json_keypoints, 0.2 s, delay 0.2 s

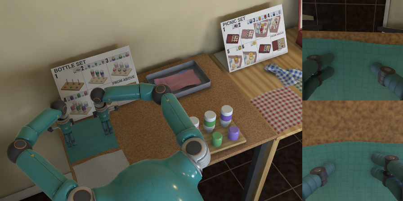R 575 -5 31, 0 -1 -100, -100 7 0, 54, tips 0 -36 145, 12 35 147, -12 35 147. L 590 181 30, 0 0 -100, 100 -7 0, 54, tips 0 36 145, 12 -35 147, -12 -35 147. Base. Camera -560 199 1405, 63 -26 -73, -43 -90 -6
{"right": {"points": [575.7, -4.1, 150.8, 612.0, -7.5, 30.7, 538.4, -2.7, 31.0], "thumb": [0.0, -36.0, 145.4], "index": [11.5, 34.9, 146.6], "middle": [-11.5, 34.6, 146.9]}, "left": {"points": [590.5, 180.7, 150.3, 627.0, 178.0, 30.2, 553.4, 183.5, 30.4], "thumb": [0.0, 35.9, 145.1], "index": [11.5, -34.7, 146.7], "middle": [-11.5, -35.2, 146.6]}, "base": [0.0, 0.0, 0.000]}

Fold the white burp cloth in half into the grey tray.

{"right": {"points": [575.3, -4.3, 135.5, 611.8, -7.7, 15.4, 537.9, -2.8, 15.7], "thumb": [0.0, -36.3, 145.5], "index": [11.5, 35.3, 146.7], "middle": [-11.5, 34.9, 146.9]}, "left": {"points": [590.3, 180.9, 134.3, 626.8, 178.0, 14.3, 553.3, 183.5, 14.4], "thumb": [0.0, 36.0, 145.0], "index": [11.5, -34.5, 146.6], "middle": [-11.5, -35.3, 146.5]}}
